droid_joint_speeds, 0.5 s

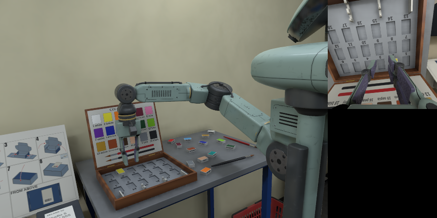R joints 5 112 -85 89 111 -94 87, 619 363 76, 1 0 -100, 2 100 0, 30. Torso joints 576. Base. Camera -176 548 422, 90 -38 -20, -40 -92 -6

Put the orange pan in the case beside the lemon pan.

[0.56, -0.03, 0.28, 0.66, 0.07, 0.00, 0.83, 0.75, 0.000, 0.000, 0.000, 0.000]
